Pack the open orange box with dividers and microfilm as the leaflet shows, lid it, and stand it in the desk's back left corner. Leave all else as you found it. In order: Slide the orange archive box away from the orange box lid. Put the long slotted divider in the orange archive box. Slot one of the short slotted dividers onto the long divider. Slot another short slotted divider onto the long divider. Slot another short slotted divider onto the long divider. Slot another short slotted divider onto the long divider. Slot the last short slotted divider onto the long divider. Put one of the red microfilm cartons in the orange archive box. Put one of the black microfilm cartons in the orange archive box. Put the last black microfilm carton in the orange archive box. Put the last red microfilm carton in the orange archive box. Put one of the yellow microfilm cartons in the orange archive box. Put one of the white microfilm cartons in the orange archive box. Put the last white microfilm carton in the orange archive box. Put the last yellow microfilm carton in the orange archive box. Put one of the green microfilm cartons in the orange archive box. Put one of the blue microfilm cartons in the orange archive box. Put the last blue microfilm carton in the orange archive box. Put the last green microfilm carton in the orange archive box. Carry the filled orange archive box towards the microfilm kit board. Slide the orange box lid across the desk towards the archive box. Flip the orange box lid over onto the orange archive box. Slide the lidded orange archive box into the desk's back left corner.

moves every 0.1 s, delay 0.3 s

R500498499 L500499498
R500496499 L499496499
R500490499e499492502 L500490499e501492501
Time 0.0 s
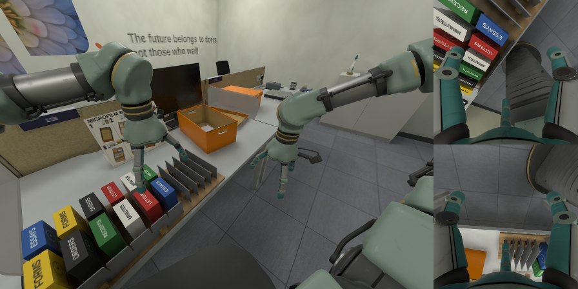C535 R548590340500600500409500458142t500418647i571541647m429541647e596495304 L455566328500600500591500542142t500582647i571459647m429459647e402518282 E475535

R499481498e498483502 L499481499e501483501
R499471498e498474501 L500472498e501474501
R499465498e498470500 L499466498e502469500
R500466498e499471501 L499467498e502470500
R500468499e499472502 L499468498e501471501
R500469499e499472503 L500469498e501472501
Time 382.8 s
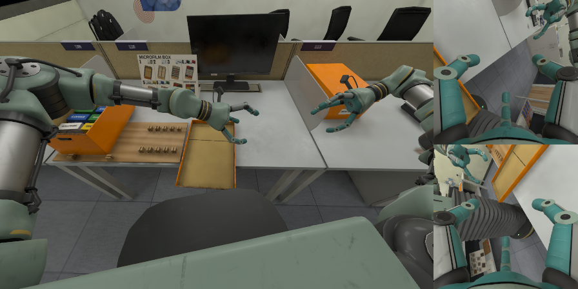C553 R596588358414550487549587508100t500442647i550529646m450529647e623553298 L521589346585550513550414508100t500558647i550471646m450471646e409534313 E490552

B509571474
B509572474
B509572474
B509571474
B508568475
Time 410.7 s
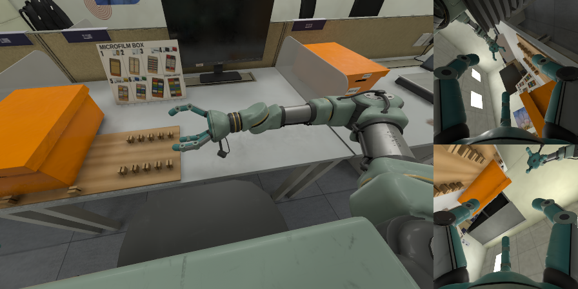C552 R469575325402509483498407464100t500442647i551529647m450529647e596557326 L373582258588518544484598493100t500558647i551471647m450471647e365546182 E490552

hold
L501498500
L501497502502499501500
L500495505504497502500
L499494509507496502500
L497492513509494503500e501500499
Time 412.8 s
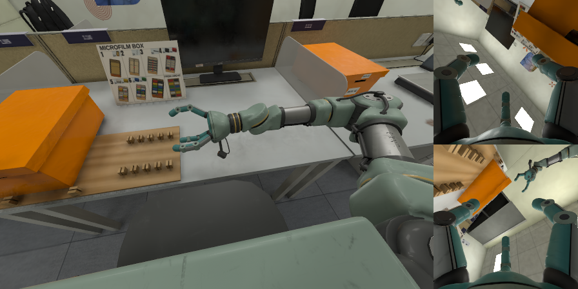C552 R469576325402509483498407464100t500442647i551529647m450529647e596558326 L355561286547496588460588525100t500558647i551471647m450471647e367546178 E490552

Re499500500 L451479504501467492500e506501492
Re499502500 L453487500498468490500e506502492
L457495495495470488500e507502493
Re499502500 L462503492492472486500e506502492
L468511489489475485500
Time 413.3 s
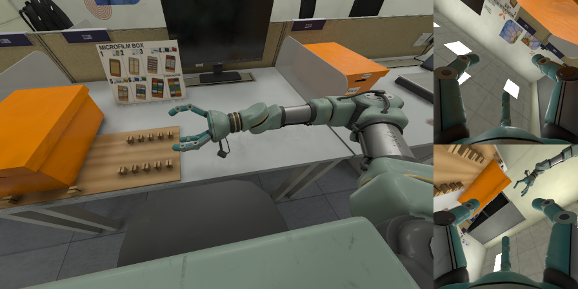C552 R469575325402509483498407464100t500442647i551529647m450529647e596558326 L335549292506485599456588516100t500558647i551471647m450471647e369546175 E490552

L476518487486478484500
L484524485484481483500e506503493
L492528483482485482500e506501493
L500531482481488482500e506501493
L509533482480492482500e506502494
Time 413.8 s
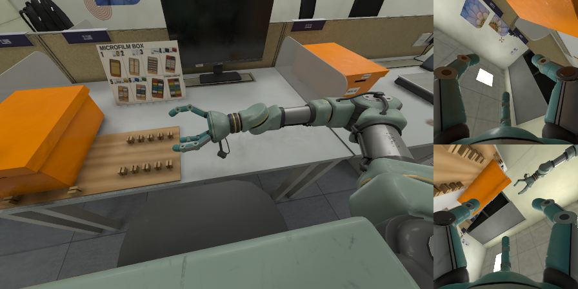C552 R469576325402509483498407464100t500442647i551529647m450529647e596559326 L319551290469498595470595492100t500558647i551471647m450471647e372547172 E490552

L517534482479495482500e504502494
L523533482479498483500e504501494
L529532482479501484500e503500495
L532530482480503485500e503500495
L534527482481505486500e503500496
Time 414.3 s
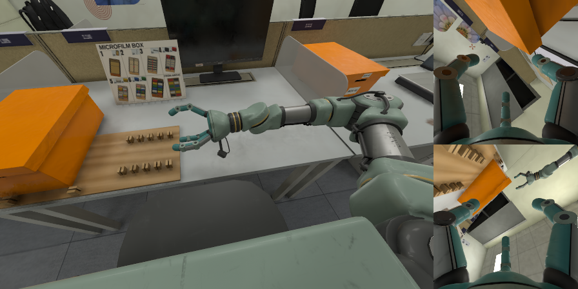C552 R469575325402509483498407464100t500442647i551529647m450529647e596558326 L318564283458529586496594466100t500558647i551471647m450471647e374547169 E490552

L535523482483506487500e503500496
L535519483484507489500e502500496
L534516483486508490500e502501497
L532513485487508491500e501501498
L528510486489508492500e501500497
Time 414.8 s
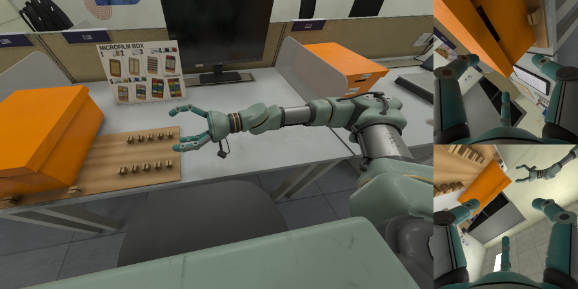C552 R469575325402509483498407464100t500442647i551529647m450529647e596559326 L330577276469558575512581443100t500558647i551471647m450471647e376548167 E490552

L525508488491507494500e501499499
L521506489492506495500e500499499
L516504491494505496500e499499500
L511502493
L507500496
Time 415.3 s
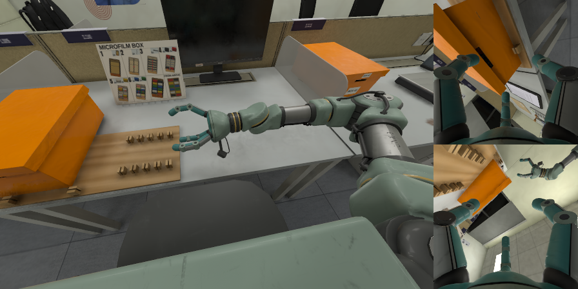C552 R469575325402509483498407464100t500442647i551529647m450529647e596558326 L342583270483572567514569429100t500558647i551471647m450471647e377548166 E490552

hold
hold
hold
hold
E509495
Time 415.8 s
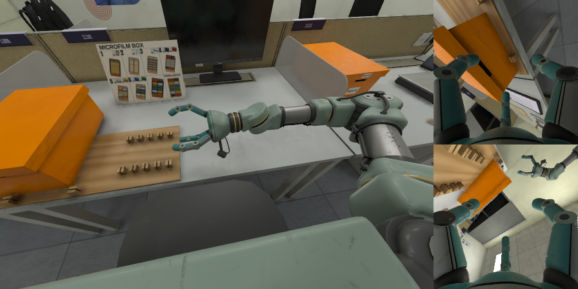C552 R469575325402509483498407464100t500442647i551529647m450529647e596558326 L346584268489576564513565425100t500558647i551471647m450471647e378547165 E490552

E533482
E567464
E601445
E625432
E634428
E626432
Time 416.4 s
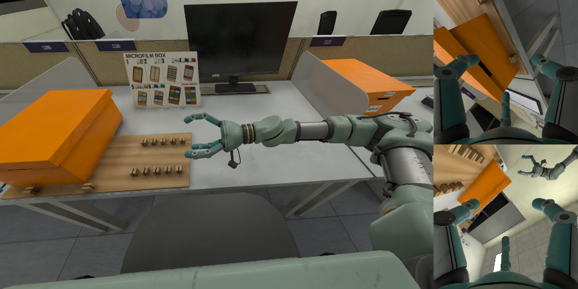C548 R483576326400509498493407465100t500442647i551529647m450529647e609559309 L353586289499576565502565424100t500558647i551471647m450471647e369549182 E499547

E602446
E566465
hold
hold
hold
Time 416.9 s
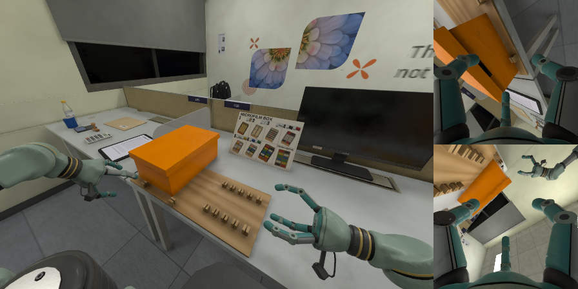C529 R540583313418509557474407476100t500442647i551529647m450529647e632566225 L413592358537576553457565437100t500558647i551471647m450471647e363555263 E534528

hold
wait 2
L505506504
L510514510
L517524518
Re500499501 L521530524500500501500e505509535
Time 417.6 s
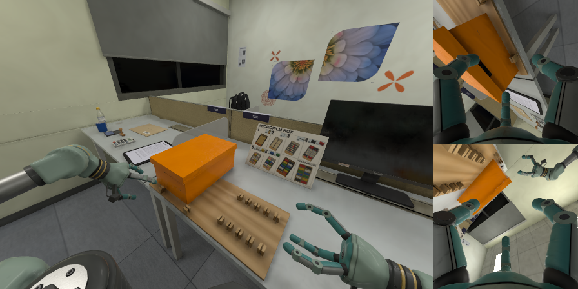C526 R547584309423509563472407478100t500442647i551529647m450529647e631567214 L423593364541576550452565440100t500558647i551471647m450471647e366556272 E539526

L522530525
L521526523
L518518519
L516510517500500500500
L513505515
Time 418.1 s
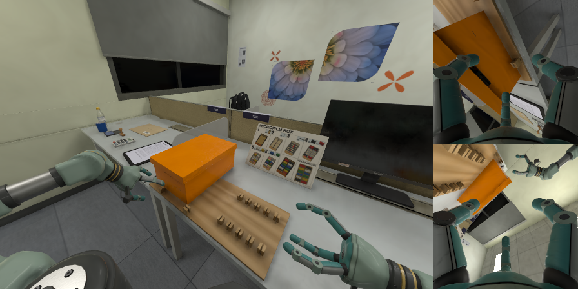C526 R547584309423509563472407478100t500442647i551529647m450529647e631566214 L429602370540577550452564440100t500558647i551471647m450471647e368558282 E539526

L512501514
L511500512
L510499512
L511498514e507501520
L514499520e509503525
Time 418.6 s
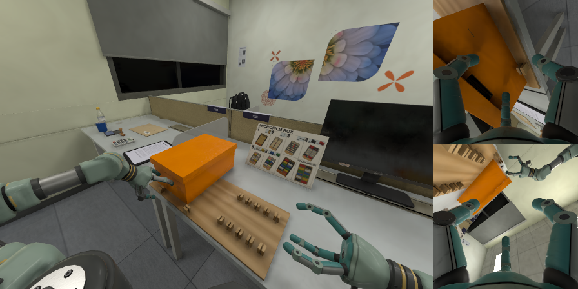C526 R547583309423509563472407478100t500442647i551529647m450529647e631566214 L435607378540577550452564440100t500558647i551471647m450471647e370558291 E539526

L519500529501500499500m499496500
L522501536i500495500m500495500
L524501540502500499500i500494500m500494500
L525501542502499499500i500493500
L523501538i499492500
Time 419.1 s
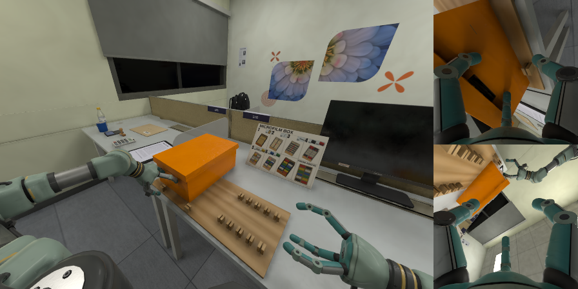C526 R547583309423509563472407478100t500442647i551529647m450529647e632567215 L439607384541577550452564440098t500558647i551476646m450474646e373559299 E539526

L520501533502499499500i499492500m499496500
L513500522
Lm499499500
Lm499500500
Li500496501m499501500
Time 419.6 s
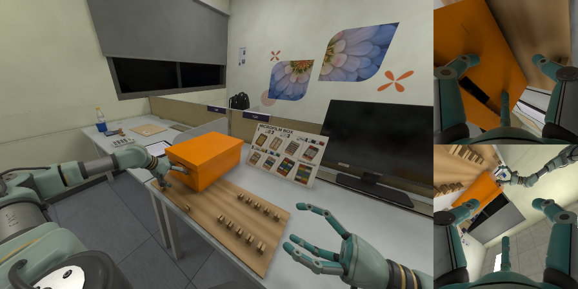C526 R547584309423509563472407478100t500442647i551529647m450529647e631566214 L447608398542575551453566441100t500558647i550471646m451469646e379558313 E539526

hold
hold
L506499510m500501500
L512500520501499500500
L519501534501499499500
L524501543502499499500i499494500
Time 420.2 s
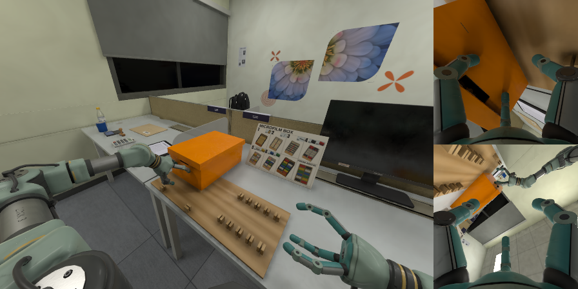C526 R547583309423509563472407478100t500442647i551529647m450529647e631566214 L449608401542574552453567442100t500558647i550471647m450470646e381558315 E539526

L526501547502499498500
L527500549503500498500
L528500549503500498500
L528500550503500498500
L528501550503499498500i500497500e545500539
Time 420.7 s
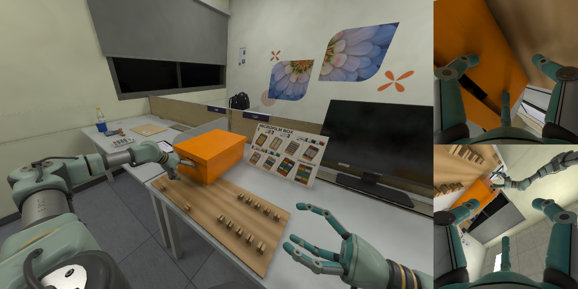C526 R547584309423509563472407478100t500442647i551529647m450529647e631566214 L455609412543573553454568443100t500558647i550470647m450471646e388557325 E539526

L528501550503499498500i500498500e548500538
L528501549503499498500
L527500548503499498500
L524500542503499499500
L521499535i500497500
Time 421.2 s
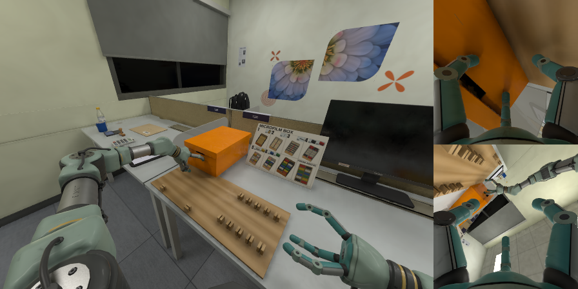C526 R547584308423509563472407478100t500442647i551529647m450529647e631567214 L465610431546570555456571446100t500558647i550470647m450471646e403557339 E539526

L519500529
L517499524501499500500
L517500520i499496500
L516500518
hold
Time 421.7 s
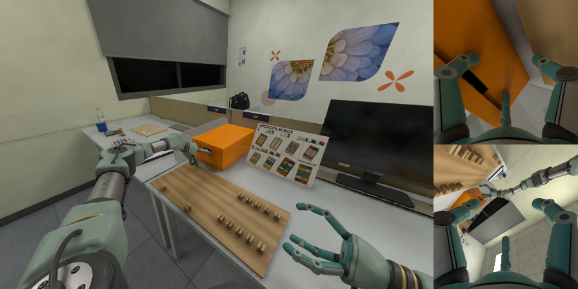C526 R546583308423509563472407478100t500442647i551529647m450529647e631566214 L474610447547568557457574448100t500558647i551472647m450472646e420559349 E539526

L508500507
Li499495500m500498500
Lm500498501
L502499500
hold
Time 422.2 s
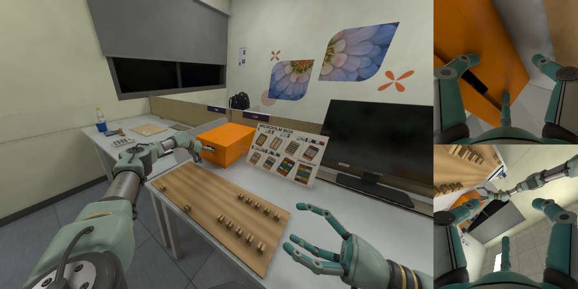C526 R546583308423509563472407478100t500442647i551529647m450529647e631566214 L479610453547567557457574448100t500558647i550472646m450472646e430562353 E539526

hold
hold
L495498492i499496501m500498500
L487497483
L476492469
L467484458i500501500m500500499e440484475
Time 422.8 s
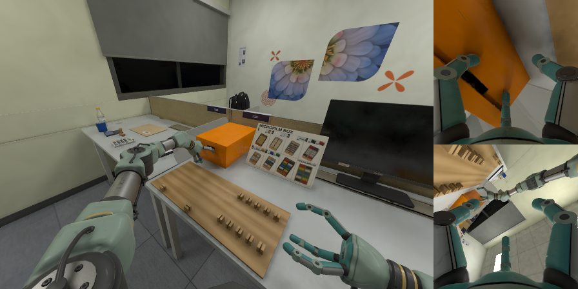C526 R546583308423509563472407478100t500442647i551529647m450529647e631566214 L479610454547567557457574448100t500558647i550471646m450472647e431562353 E539526

L463470452i501503500m500501500e436482468
L464458452i501504500e443484466
L466450454m500501500e449488465
L467447456e454493466
L468447458e460496467
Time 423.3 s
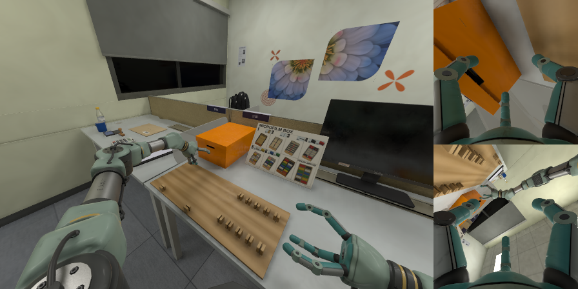C526 R546584308423509563472407478100t500442647i551529647m450529647e631566213 L471607444546567558457574448101t500558647i550469647m450470647e414558345 E539526

L469449460
L474457466
L480465473
L487478483
hold
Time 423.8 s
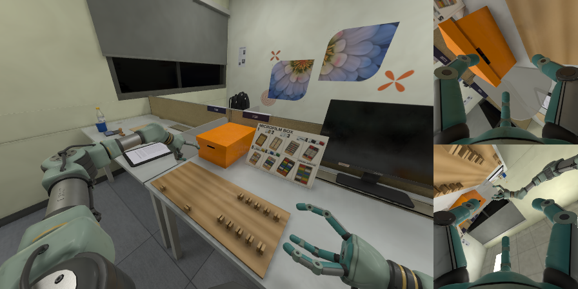C526 R546584308423509563472407478100t500442647i551529647m450529647e631566213 L458588428546567558458574448100t500558647i551471647m450471647e395554332 E539526

hold
hold
L500497498
hold
hold
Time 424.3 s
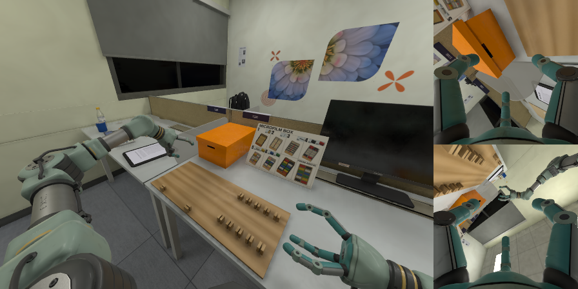C526 R547584308423509563472407478100t500442647i551529647m450529647e631567214 L453580421547567557457574448100t500558647i551471647m450471647e390555327 E539526

hold
hold
hold
hold
hold
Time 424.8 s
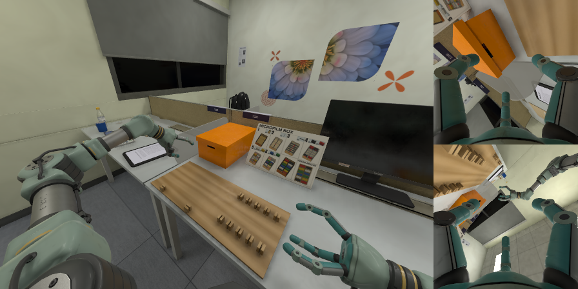C526 R546584308423509563472407478100t500442647i551529647m450529647e631567214 L453580421547567557457574448100t500558647i551471647m450471647e390555327 E539526

hold
hold
hold
hold
hold
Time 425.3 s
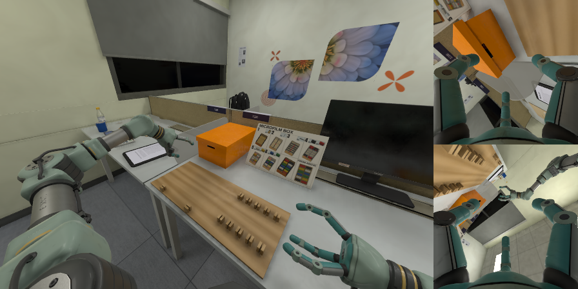C526 R546584308423509563472407478100t500442647i551529647m450529647e631567214 L453580421547567557457574448100t500558647i551471647m450471647e390555327 E539526

done
